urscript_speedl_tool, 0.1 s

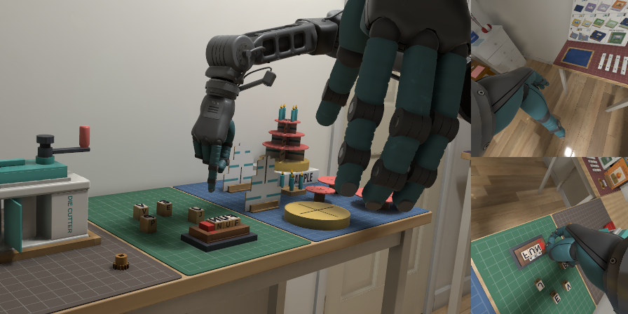R -20 223 1058, 4 93 37, -32 37 -87, 0, tips 33 78 95, 28 110 122, 6 40 64, -10 38 59. L 74 52 361, -24 95 22, -2 -23 97, 96, tips 15 12 123, 21 -106 124, 4 -106 125, -13 -107 122. Base. Camera 362, 1 18 98, 100 -7 0

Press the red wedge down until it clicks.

speedl(in_tool([0.030, -0.014, -0.107, -0.68, -0.30, 0.13]), a=5) # right
rq_move(255) # right
set_thumb([0.000, 0.000, 0.000]) # right
set_index([0.000, 0.000, 0.000]) # right
set_middle([0.000, 0.000, 0.000]) # right
set_ring([0.000, 0.000, 0.000]) # right
speedl(in_tool([0.000, 0.000, 0.000, 0.00, 0.00, 0.00]), a=5) # left
rq_move(0) # left
set_thumb([0.000, 0.000, 0.000]) # left
set_index([0.000, 0.000, 0.000]) # left
set_middle([0.000, 0.000, 0.000]) # left
set_ring([0.000, 0.000, 0.000]) # left
set_base([0.000, 0.000, 0.00])
